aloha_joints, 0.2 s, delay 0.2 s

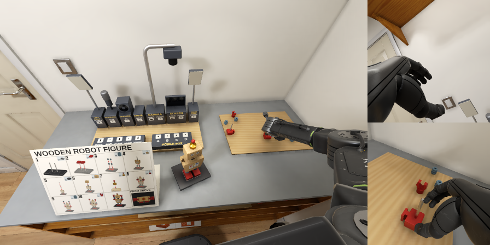R joints 56 59 -95 60 38 -55 145, 510 -596 894, 38 -9 -92, -22 -98 0, 39, tips 13 14 104, 20 65 106, 5 65 106, -8 34 56, -18 33 50. L joints 142 110 -116 137 47 -39 55, 461 361 1371, 78 -19 -59, -62 -13 -77, 50, tips 13 -8 104, 17 -71 106, 3 -70 105, -11 -71 102, -23 -72 92. Torso joints 873. Base. Head -12 48. Camera 129 -17 1541, 65 -14 -74, -21 -98 0
[2.475, 1.921, -2.028, 2.391, 0.828, -0.682, 0.953, 0.61, 0.013, -0.008, 0.104, 0.017, -0.071, 0.106, 0.003, -0.070, 0.105, -0.011, -0.071, 0.102, -0.023, -0.072, 0.092, 0.984, 1.033, -1.653, 1.050, 0.661, -0.958, 2.536, 0.48, 0.013, 0.014, 0.104, 0.020, 0.065, 0.106, 0.005, 0.065, 0.106, -0.008, 0.034, 0.056, -0.018, 0.033, 0.050, 0.873, 0.000, 0.000, 0.000, -0.217, 0.837]

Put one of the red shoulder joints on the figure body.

[2.475, 1.923, -2.027, 2.392, 0.829, -0.683, 0.952, 0.62, 0.012, -0.008, 0.104, 0.018, -0.071, 0.106, 0.003, -0.070, 0.105, -0.011, -0.071, 0.102, -0.023, -0.072, 0.092, 0.922, 0.896, -1.639, 0.811, 0.681, -0.854, 2.506, 0.48, 0.013, 0.014, 0.105, 0.020, 0.065, 0.106, 0.005, 0.066, 0.106, -0.008, 0.034, 0.056, -0.017, 0.033, 0.050, 0.873, 0.000, 0.000, 0.000, -0.217, 0.837]
